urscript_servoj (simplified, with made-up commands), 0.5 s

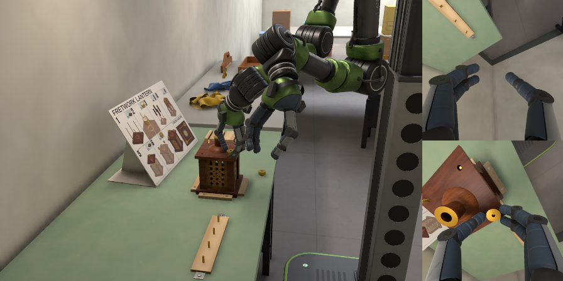R joints -61 27 58 -43 -87 -86, 413 206 942, 4 -4 -100, -86 50 -5, 24, tips 0 -21 145, 12 20 146, -12 20 146. L joints 46 -14 130 -47 -89 -85, 272 559 1105, 25 43 -87, -78 62 9, 46, tips 0 32 146, 12 -31 146, -12 -31 147. Torso joints 810. Base. Camera 197 1335 1441, 22 -90 -38, -97 -23 -3
right: servoj([-1.0618, 0.4626, 1.0098, -0.7531, -1.5242, -1.5016])
right: rq_move(207)
right: set_thumb([0.000, -0.021, 0.145])
right: set_index([0.012, 0.020, 0.146])
right: set_middle([-0.012, 0.020, 0.146])
left: servoj([0.7978, -0.2411, 2.2606, -0.8234, -1.5565, -1.4915])
left: rq_move(163)
left: set_thumb([0.000, 0.032, 0.146])
left: set_index([0.012, -0.031, 0.146])
left: set_middle([-0.012, -0.031, 0.147])
set_torso([0.810])
set_base([0.000, 0.000, 0.0000])

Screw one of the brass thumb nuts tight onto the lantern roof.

right: servoj([-0.9510, 0.2500, 1.3287, -0.2678, -0.9177, -2.7239])
right: rq_move(204)
right: set_thumb([0.000, -0.021, 0.146])
left: servoj([0.7995, -0.2394, 2.2580, -0.8224, -1.5554, -1.4922])
left: rq_move(162)
left: set_index([0.012, -0.030, 0.146])
set_base([0.000, 0.000, -0.0001])
